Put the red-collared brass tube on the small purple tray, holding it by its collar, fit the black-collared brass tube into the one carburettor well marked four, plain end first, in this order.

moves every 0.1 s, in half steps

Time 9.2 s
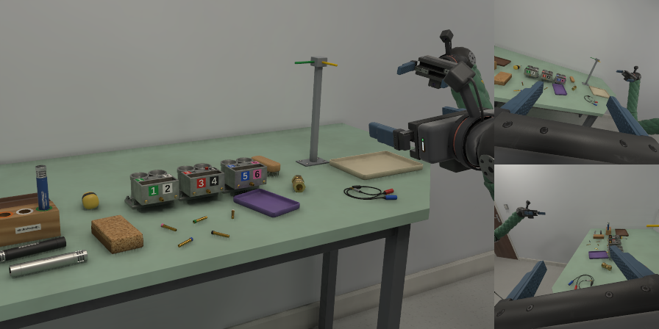C517 R607561623433507426426485565110e699666635 L558552461469507595594486532110e646604321

R502498501 L503498500
hold
L500498500
L494498501
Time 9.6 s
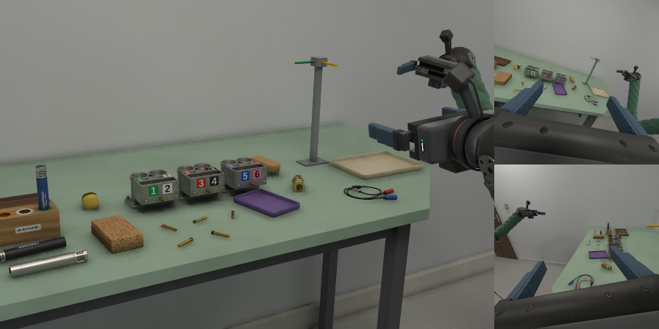C517 R607561623433507426426485565110e699666635 L558552460469507595594486532110e646604321

L490500500499498502500e489500502
L486502500499496502500e489502505
L482504497499496502500e488504506
L475504497497494500500e483504507
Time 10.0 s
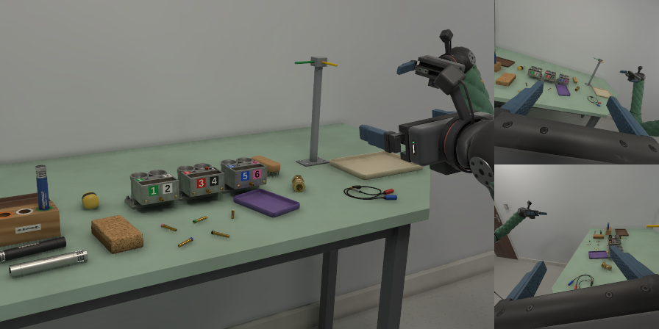C517 R607561623433507426426485565110e699666635 L554553460467507594593487534110e644605321

L471506496497494500500e480506508
L465506497496494502500e477504508
L461508497496492502500e476506510
L456510496496492502500e475506511
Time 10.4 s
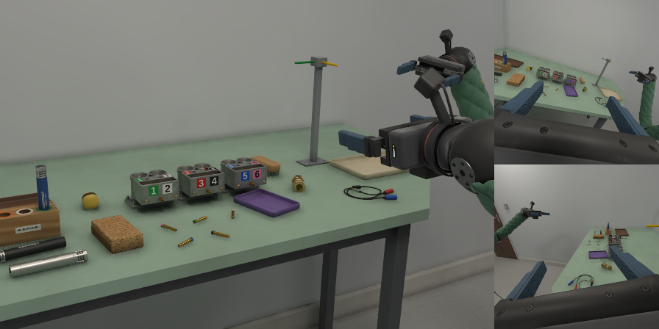C517 R607561623433507426426485565110e699666635 L546555459462509592591489539110e640606323

L453510496496492502500e472508512
L449510496496490502500e470510515
L445514498495488504500e467508516
L442514498493488503500e464506516
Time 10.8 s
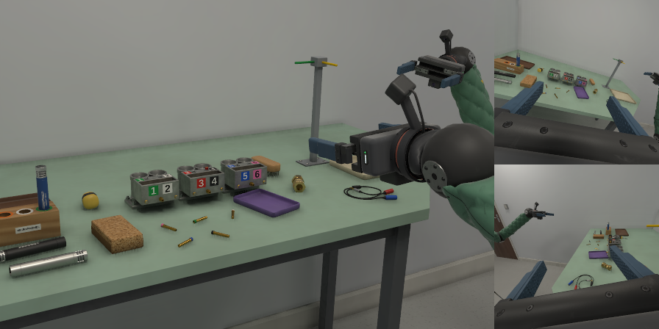C517 R607561623433507426426485565110e699666635 L535558459455511589589492546110e635607326

L440514499493488503500
L435514498492488504500
L431516500492488504500
L432518503489488505500
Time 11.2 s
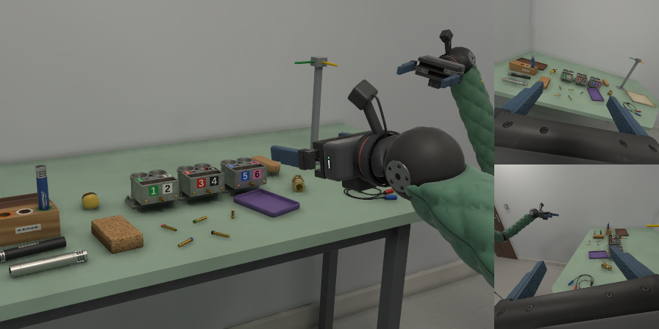C517 R607561623433507426426485565110e699666635 L521562459448515584585496553110e628608329

L434520507487488505500e453504525
L438520512484488508500e450500526
R504498501 L442522520478488514500e448502529
L448524529470488518500e443506536
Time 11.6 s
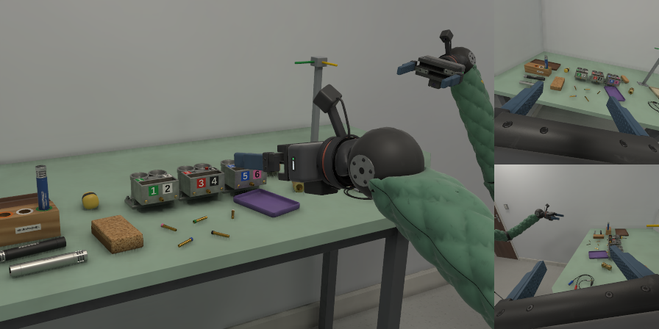C517 R607561623433507426426485565110e699666635 L507567463440521577580510559110e618608334

L453522538464488523500e439504540
L457518543463490525500e438504542
L458516549465490525500e435506547
L455516554474492516500e430502553
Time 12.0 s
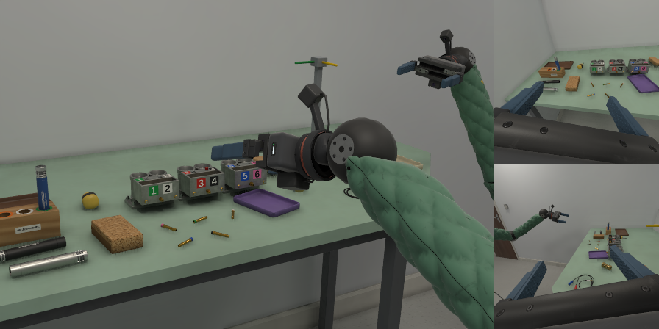C517 R607561623433507426426485565110e699666635 L498572472431528567572538559110e606608342

L451520566481494506500e426506563
L451524580492496494500e421504574
L455530595502498484500e419504580
L461532607507496476500e417500586
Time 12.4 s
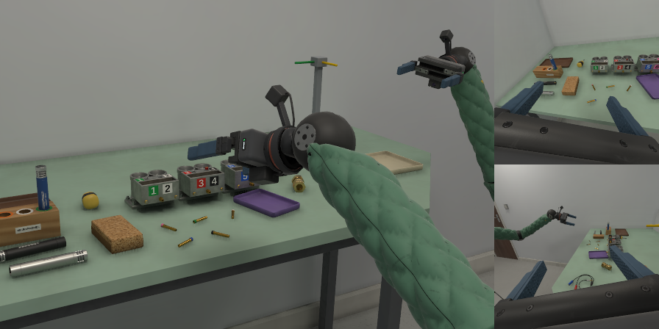C517 R607561623433507426426485565110e699666634 L488578489431535564573536559110e591608356

L469532613510496473500e419496590
L477528619511494471500e421486591
L483528620508492471500e422478592
L487524618507492473500e427472593
